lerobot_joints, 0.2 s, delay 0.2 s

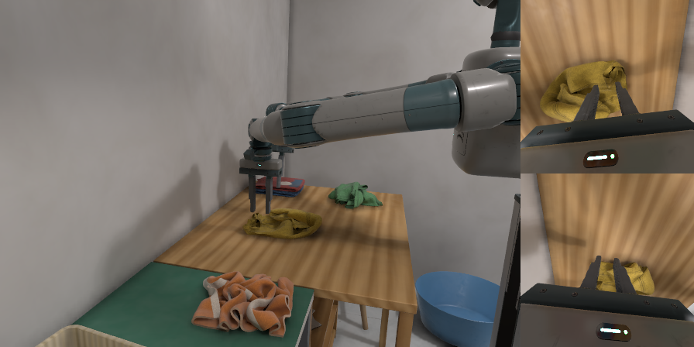R joints 77 36 -83 83 -94 80 -47, 689 -201 871, 0 17 -98, -100 -4 -1, 29. L joints 80 6 -94 67 -97 81 -28, 683 -25 833, -1 0 -100, 100 0 -1, 40. Torso joints 713. Base. Camera 334 1135 1254, 28 -93 -24, -96 -29 1
{"right_j1.pos": 77.0, "right_j2.pos": 36.1, "right_j3.pos": -83.4, "right_j4.pos": 82.7, "right_j5.pos": -93.7, "right_j6.pos": 80.1, "right_j7.pos": -46.6, "right_grip.pos": 23, "left_j1.pos": 79.9, "left_j2.pos": 6.2, "left_j3.pos": -94.1, "left_j4.pos": 67.0, "left_j5.pos": -97.2, "left_j6.pos": 81.2, "left_j7.pos": -28.2, "left_grip.pos": 31, "t1.pos": 712.8, "forward.pos": 0.0, "left.pos": 0.0, "turn_left.pos": 0.0}

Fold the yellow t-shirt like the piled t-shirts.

{"right_j1.pos": 77.0, "right_j2.pos": 36.1, "right_j3.pos": -83.4, "right_j4.pos": 82.8, "right_j5.pos": -93.7, "right_j6.pos": 80.1, "right_j7.pos": -46.6, "right_grip.pos": 23, "left_j1.pos": 77.2, "left_j2.pos": 4.0, "left_j3.pos": -95.4, "left_j4.pos": 62.3, "left_j5.pos": -98.9, "left_j6.pos": 78.5, "left_j7.pos": -30.6, "left_grip.pos": 31, "t1.pos": 712.8, "forward.pos": 0.0, "left.pos": 0.1, "turn_left.pos": 0.0}
